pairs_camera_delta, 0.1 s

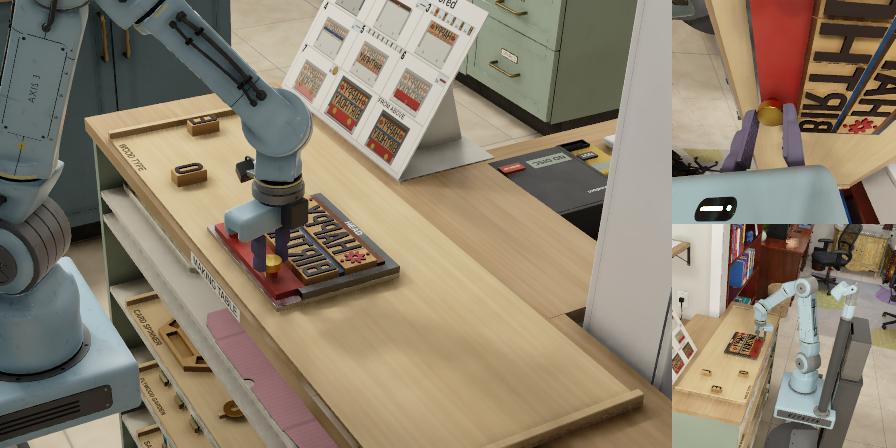R -78 39 1517, -2 87 50, 72 -34 61, 28. Camera 860, 3 -86 -51

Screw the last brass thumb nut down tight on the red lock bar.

position x=+5 y=+4 z=-4 rotation rx=-0.6 ry=+22.7 rz=+13.1 grip=-28
